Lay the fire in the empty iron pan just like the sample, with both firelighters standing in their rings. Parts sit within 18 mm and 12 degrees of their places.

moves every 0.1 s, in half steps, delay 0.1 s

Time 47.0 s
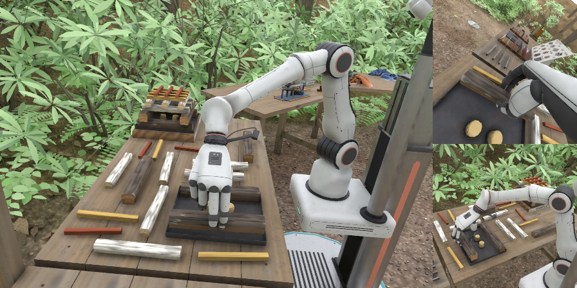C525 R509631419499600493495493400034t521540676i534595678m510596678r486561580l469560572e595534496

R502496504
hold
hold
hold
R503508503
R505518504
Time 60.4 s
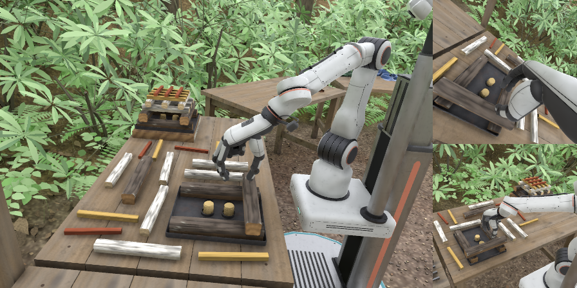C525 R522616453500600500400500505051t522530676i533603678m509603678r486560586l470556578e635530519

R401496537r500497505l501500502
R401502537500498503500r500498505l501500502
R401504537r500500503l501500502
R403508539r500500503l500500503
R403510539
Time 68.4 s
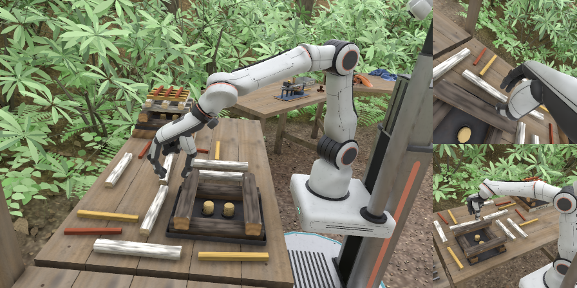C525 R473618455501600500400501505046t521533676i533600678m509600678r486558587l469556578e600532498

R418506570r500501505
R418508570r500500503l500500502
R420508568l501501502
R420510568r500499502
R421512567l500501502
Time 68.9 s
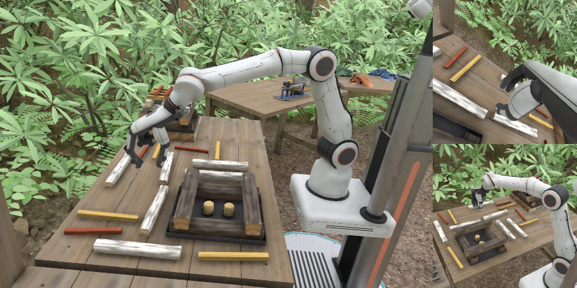C525 R450620473502600500400502505046t521533676i533600678m509601678r486558593l470555583e584538499

R421514567
R421516567
R422520565
R429522561
R438524553
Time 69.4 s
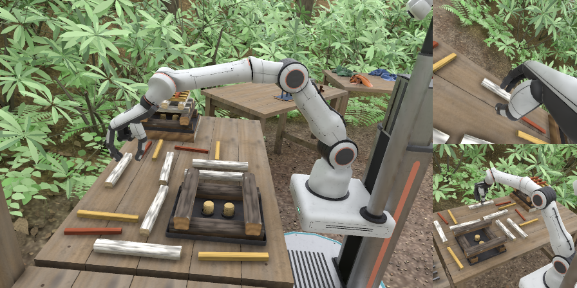C525 R428625490502600500400502505046t521533676i533600678m509601678r486557594l469556585e565550503

R455524538
R472524524
R488514511
hold
hold
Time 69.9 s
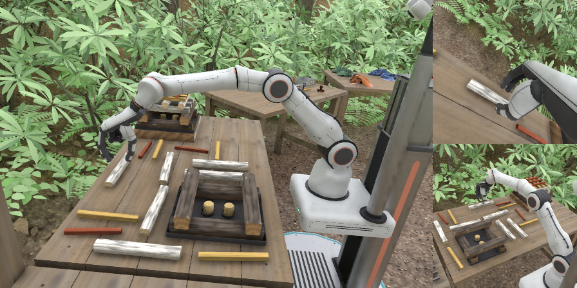C525 R419631498501600500400501505046t521533676i533600678m509601678r486557594l469556585e555559506

hold
R500516500499500502500t500501500i500498500m500498500
R500534500499498502500i500499500m500499500
R502542501t501511498i500495499m500495498r500500497l501500497
R502536501t500503500i500497500m500497500r500500499l501500500
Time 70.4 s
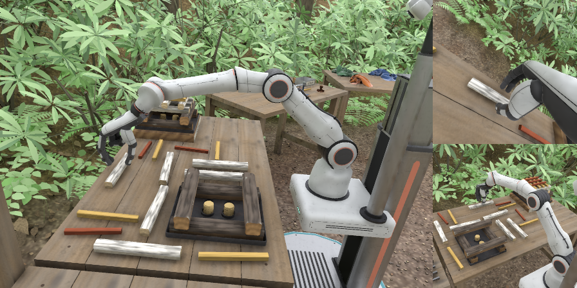C525 R419636497500600500400500505044t522534676i533599678m509599677r486557594l469556585e555560506

R502524501t500507499i500497499m500496499r500500499l501500499
R503518500t499496502i500501501m500501502r500500501l500500501
R503508500t500504500i500498500m500498500r500500499
Rt501514497i499493499m499493498r500500496l500501497
Rt500497500i500501500m500501500r500500501l500500501
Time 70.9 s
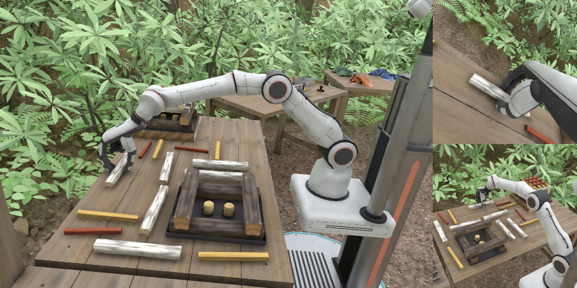C525 R419641497500600500400500505033t522541676i533595677m509595677r486557592l470556584e555560506

hold
Rt499496501i501502501m500502501
Rt501511498i500495499m500494499r500501498l501500498
Rt500500501i500499500m500499500r499500500l501500500
Rt500501502i500496501m500497501r500500501
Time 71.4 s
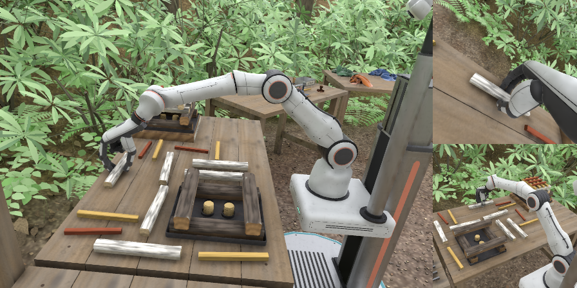C525 R419641497500600500400500505030t522542675i534594678m509594677r486557593l470556584e555560506

Rt499499501i500495501m500497501
Rt500504500i500495500
R502498501t500504500i500499500m500495500
Rt501507498i500496499m500497499r500500499l500500499
Rt501515495i499492497m500494497r500500496l500500496
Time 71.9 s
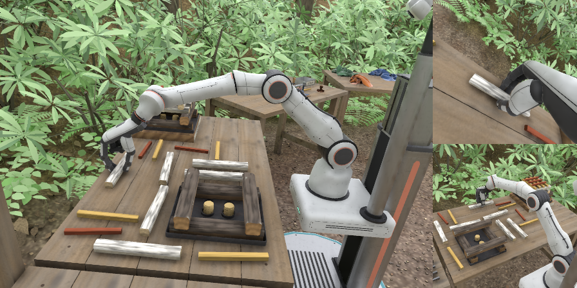C525 R419641497500600500400500505024t521544677i534590678m509589678r486557594l470556585e555560506

Rt502521493i498489496m499492495l501500496
R502494501r500500496l501501496
R504478498t502520494i499489497m499491497r500500496l501501496
R511458496500496500500i499489497m500491497r499500496
R530446489500484500500r499501496l500501497
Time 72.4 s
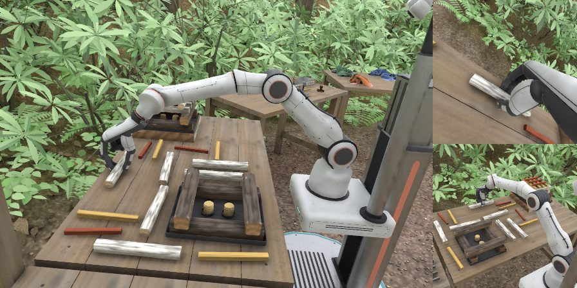C525 R420639497500600500400500504021t521546676i534588678m508588677r486557587l470557578e555560506

R554446482500474500500r500501496l500501497
R570450475500468500500
R577454470500464500500r500501496l500501497
R577460470498464499500
R577466470497464497500
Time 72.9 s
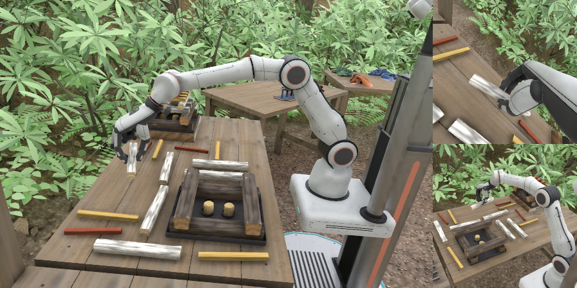C525 R435626491499600501403499478021t521546676i534588678m509588677r486558581l469558574e568548507

R578468471497462497500r499502499l500501499
R578470471498462499500
R578470471498462499500
R578472469498462496500r500502499
R577474470498462496500
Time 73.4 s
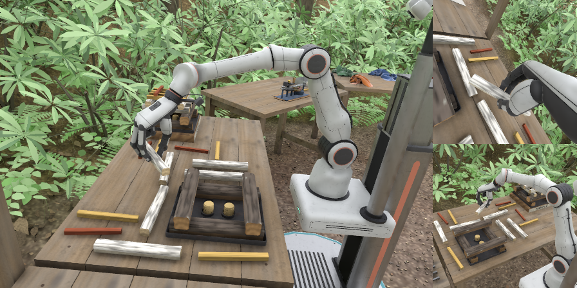C525 R456618483498600501416499446021t521546676i534588678m509588677r486560580l469560573e583538508

R577476470497464497500
R580478470497464497500
R580480470498462496500
R580482470500462497500
R577482470500462497500
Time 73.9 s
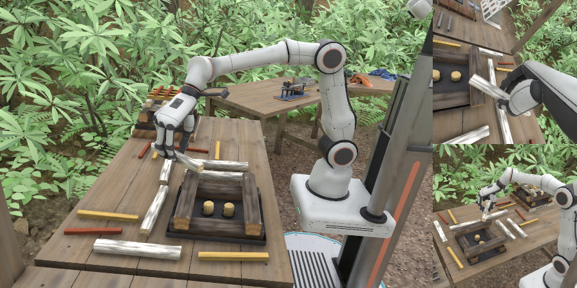C525 R476613475499600500439499421021t521546676i534588678m509588677r486561579l469560572e594533508

R578484469498462496500
R580486470498462496500
R580490470500462497500
R578494471500462497500
R574502473498464496500
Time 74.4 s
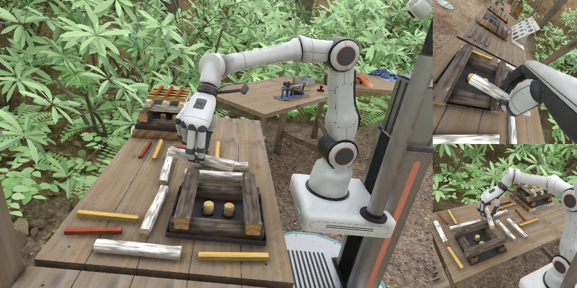C525 R497610467498600500470499405021t521546676i534588678m509588677r486561579l469560572e604531508

R567508475498468496500
R555520478501474496500
R542530483500480497500
R525536492500490497500
R511536499500496497500
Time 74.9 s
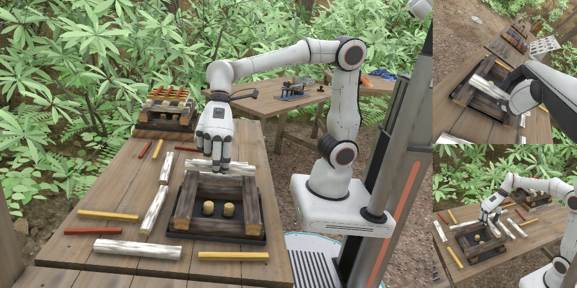C525 R511615461499600500494500400021t521546676i534588678m509588677r486561579l469560572e609530507

R502526501
R499518502
R502508501
hold
hold
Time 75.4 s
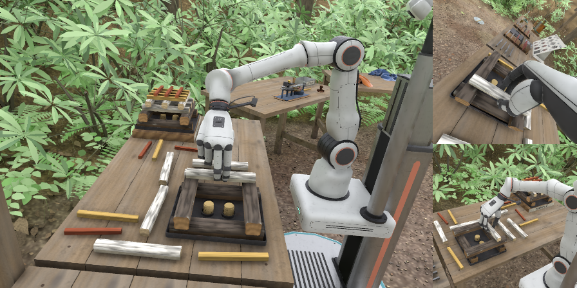C525 R512621461500600500494500400021t521546676i534588678m509588677r486561579l469560572e607530507

hold
R502500501t502515496i499492498m500493498
R502502501t501505499i499497499m500498499
R502500501t500499500i500501500m500501500
R502494501t500499500
R502476501t500498500i500502500m500502500
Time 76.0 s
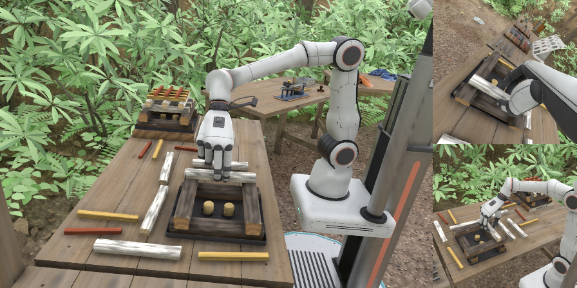C525 R512621461500600500494500400023t521545676i534589678m509589677r486561579l469560572e607530507

R501460506t500498500i500502500m500502500
R497454531t500494500i500506500m500506500r500499502l500499502
R494464560t500494500r500500505l500500504
R491488586500498500500t500495500i500504500r500497508l500498505
R489516595r500499504l501497508
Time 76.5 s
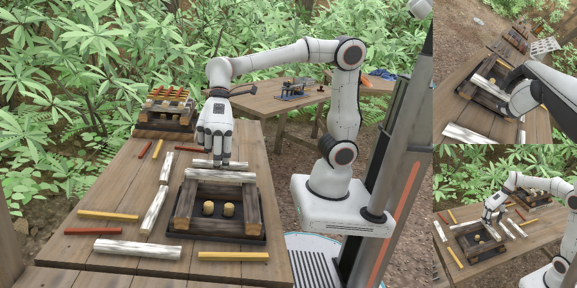C525 R511612469499600500495500400036t521538676i534595678m509596678r486561583l468559575e609530508

R488538599r500496506
R490548593501498498500r500498507l501498504
R492556579501498498500r500498505l501500502
R494560560r500500503l501500502
R499556536r500501501
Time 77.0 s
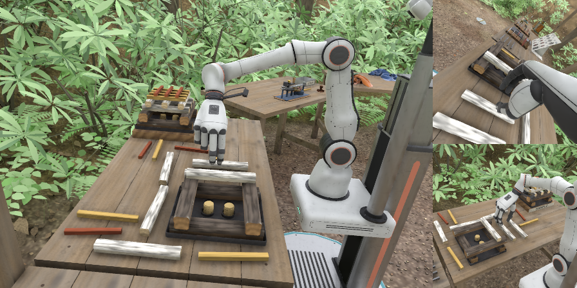C525 R508623493500600499496499400038t521537676i534596678m509596678r486556593l470556583e602531512

R503542513
R502524501
hold
hold
hold
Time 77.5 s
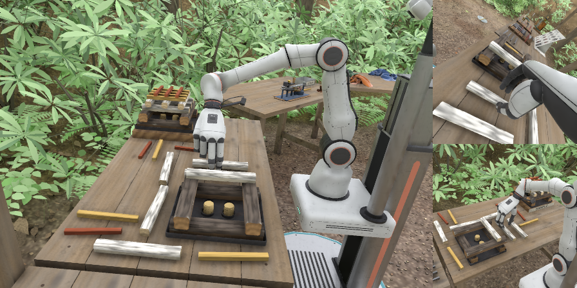C525 R507631496500600500496500400038t521537676i534596678m509596678r486557594l470556584e598532513

R503516500
R503534500500498500500
R503542500
R502536501
R502526501
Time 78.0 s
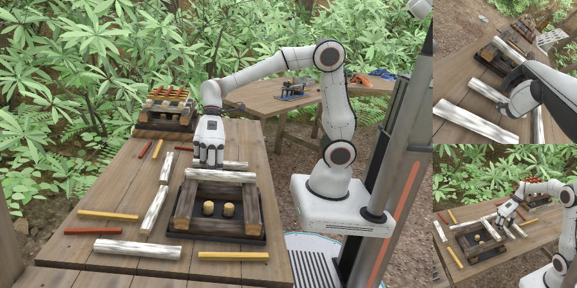C525 R507638495501600500497500400038t521537676i534596678m509596678r486557594l470556584e596533513

R502518501
R502510501
hold
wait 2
Rt500505500i500495500m500495500
Rt500510500i500490500m500490500
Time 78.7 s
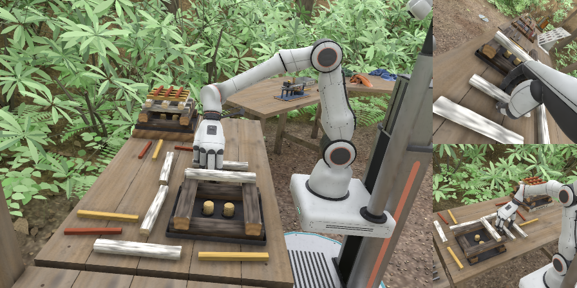C525 R507642496500600500497500400038t521537676i534596678m509596678r486557594l470556584e594533514

Rt501504499i499498499m500498499
Rt500499500i500499500m500499500
Rt500498500i500499500
Rt501508498i500495499m500495499r500500498l500500499
Rt502517496i499491498m499492497r500500496l501500496
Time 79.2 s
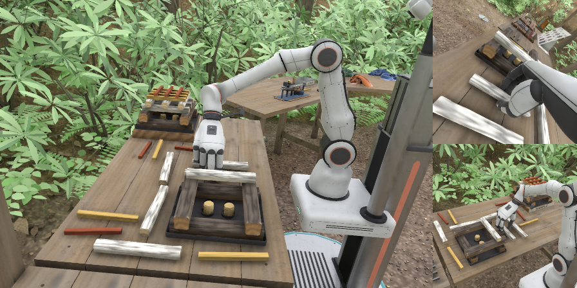C525 R507642496500600500497500400027t521542676i534590678m509590678r486557594l470556584e594533514

Rt500498501i500501501m500497501r500500501l500500501
Rt500503500i499498500m500498500r500500501l500500501
Rt501512497i499494498m500495498r500501498l500501498
Rt502521494i499490497m499492496r500500496l501501496
Ri499491497r500500496l501501496
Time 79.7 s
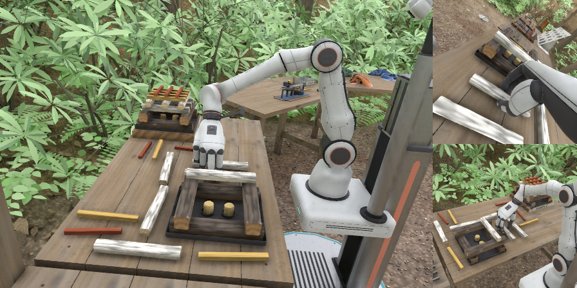C525 R507642496500600500497500400022t522545676i533588678m509588677r486558591l470556582e594533514

R503488500t501520494i498489497m499490496r500500496l501501497
R503470500r499500496l501501497
R501446496r499501496l500501497
R502428486t502520494r500501496l500501497
R502418470
